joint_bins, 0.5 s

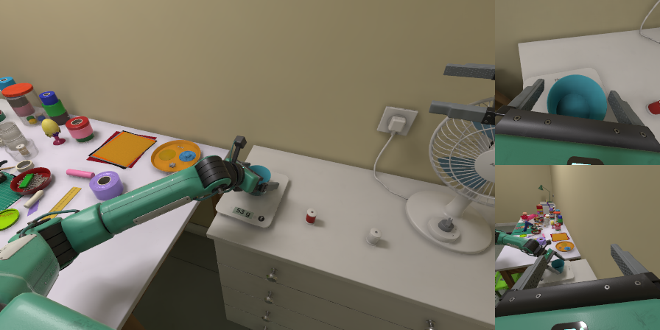R joints 52 32 -17 94 102 -69 132, 675 -166 406, 29 94 -15, 94 -26 21, 110. L joints 35 42 -48 106 -148 47 27, 679 179 64, 73 -36 -58, -45 -89 0, 110. Torso joints 627. Camera 135 28 624, 70 25 -68, 33 -94 0

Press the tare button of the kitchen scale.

128 128 128 128 128 128 128 255 124 146 131 152 134 134 136 255 129
